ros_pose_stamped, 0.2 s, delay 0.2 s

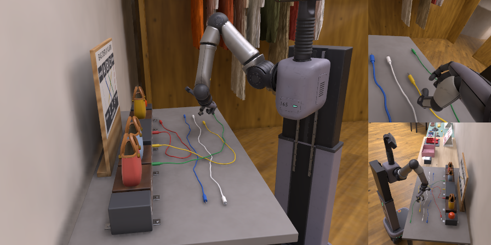R 135 -422 75, -7 -47 -88, -99 14 0, 13, tips 14 22 90, 14 58 91, 5 37 62, -8 34 56. Base. Camera 1209 509 562, -66 -66 -35, -70 72 -4
pose: {position: {x: 0.1353, y: -0.4216, z: 0.0746}, orientation: {x: 0.634, y: -0.733, z: 0.158, w: 0.187}}
gripper: {position: 0.0125}
thumb: {thumb_x: 0.0141, thumb_y: 0.0219, thumb_z: 0.0903}
index: {index_x: 0.0142, index_y: 0.0576, index_z: 0.0913}
middle: {middle_x: 0.0053, middle_y: 0.0366, middle_z: 0.0622}
ring: {ring_x: -0.0081, ring_y: 0.0335, ring_z: 0.0558}
base: {forward: 0.0000, left: 0.0000, turn_left: 0.000}

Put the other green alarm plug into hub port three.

pose: {position: {x: 0.0056, y: -0.4780, z: 0.0729}, orientation: {x: 0.509, y: -0.824, z: 0.132, w: 0.213}}
gripper: {position: 0.0131}
thumb: {thumb_x: 0.0142, thumb_y: 0.0221, thumb_z: 0.0904}
index: {index_x: 0.0138, index_y: 0.0581, index_z: 0.0915}
middle: {middle_x: 0.0054, middle_y: 0.0366, middle_z: 0.0620}
ring: {ring_x: -0.0081, ring_y: 0.0335, ring_z: 0.0559}
base: {forward: -0.0001, left: 0.0000, turn_left: 0.000}
